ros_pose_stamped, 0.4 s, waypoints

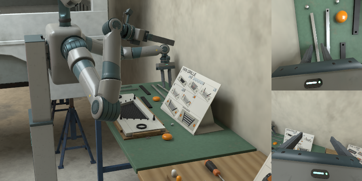R 436 -464 513, 95 15 -29, 17 -98 5, 128. L 774 285 39, 1 -26 -97, -100 -5 1, 36. Base. Camera -173 -1973 816, 29 90 -32, 95 -30 -1
right_pose: {position: {x: 0.4357, y: -0.4643, z: 0.5134}, orientation: {x: -0.800, y: -0.083, z: -0.594, w: 0.030}}
right_gripper: {position: 0.1280}
left_pose: {position: {x: 0.7740, y: 0.2846, z: 0.0394}, orientation: {x: 0.720, y: -0.682, z: 0.092, w: 0.092}}
left_gripper: {position: 0.0360}
base: {forward: 0.0000, left: 0.0000, turn_left: 0.000}

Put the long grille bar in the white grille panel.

right_pose: {position: {x: 0.4354, y: -0.4640, z: 0.5136}, orientation: {x: -0.800, y: -0.083, z: -0.594, w: 0.030}}
left_pose: {position: {x: 0.7763, y: 0.2866, z: 0.0079}, orientation: {x: 0.722, y: -0.681, z: 0.089, w: 0.084}}
base: {forward: 0.0000, left: -0.0001, turn_left: 0.000}
